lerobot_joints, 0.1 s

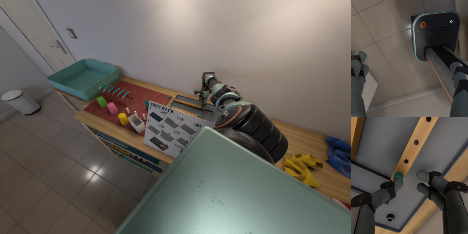R joints 27 54 30 48 -78 -3, 375 -731 920, 0 0 -100, 73 -69 0, 20, tips 0 -18 144, 12 19 147, -12 19 147. L joints -50 14 133 11 -85 90, 144 260 867, -5 -4 -100, -15 -99 5, 126, tips 0 75 145, 12 -74 147, -12 -74 147. Torso joints 846. Base. Head -50 51. Camera 98 -57 1602, 40 -49 -78, -77 -64 0
{"right_j1.pos": 27.3, "right_j2.pos": 54.3, "right_j3.pos": 29.8, "right_j4.pos": 47.7, "right_j5.pos": -77.5, "right_j6.pos": -2.8, "right_grip.pos": 16, "right_thumb_x.pos": 0.0, "right_thumb_y.pos": -18.5, "right_thumb_z.pos": 144.5, "right_index_x.pos": 11.5, "right_index_y.pos": 18.7, "right_index_z.pos": 146.8, "right_middle_x.pos": -11.5, "right_middle_y.pos": 19.1, "right_middle_z.pos": 147.0, "left_j1.pos": -49.9, "left_j2.pos": 13.8, "left_j3.pos": 133.1, "left_j4.pos": 11.5, "left_j5.pos": -85.0, "left_j6.pos": 90.2, "left_grip.pos": 100, "left_thumb_x.pos": 0.0, "left_thumb_y.pos": 75.1, "left_thumb_z.pos": 145.4, "left_index_x.pos": 11.5, "left_index_y.pos": -74.1, "left_index_z.pos": 146.5, "left_middle_x.pos": -11.5, "left_middle_y.pos": -74.1, "left_middle_z.pos": 146.5, "t1.pos": 845.7, "forward.pos": 0.0, "left.pos": 0.0, "turn_left.pos": 0.0, "pan.pos": -50.4, "tilt.pos": 51.0}

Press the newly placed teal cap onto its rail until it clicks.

{"right_j1.pos": 20.3, "right_j2.pos": 56.4, "right_j3.pos": 37.9, "right_j4.pos": 52.8, "right_j5.pos": -78.6, "right_j6.pos": 1.4, "right_grip.pos": 20, "right_thumb_x.pos": 0.0, "right_thumb_y.pos": -22.7, "right_thumb_z.pos": 146.8, "right_index_x.pos": 11.5, "right_index_y.pos": 19.3, "right_index_z.pos": 146.8, "right_middle_x.pos": -11.5, "right_middle_y.pos": 19.7, "right_middle_z.pos": 146.9, "left_j1.pos": -50.0, "left_j2.pos": 14.0, "left_j3.pos": 133.3, "left_j4.pos": 11.6, "left_j5.pos": -85.0, "left_j6.pos": 90.4, "left_grip.pos": 100, "left_thumb_x.pos": 0.0, "left_thumb_y.pos": 75.2, "left_thumb_z.pos": 145.4, "left_index_x.pos": 11.5, "left_index_y.pos": -74.1, "left_index_z.pos": 146.5, "left_middle_x.pos": -11.5, "left_middle_y.pos": -74.1, "left_middle_z.pos": 146.5, "t1.pos": 845.3, "forward.pos": 0.0, "left.pos": 0.0, "turn_left.pos": 0.0, "pan.pos": -50.3, "tilt.pos": 51.0}
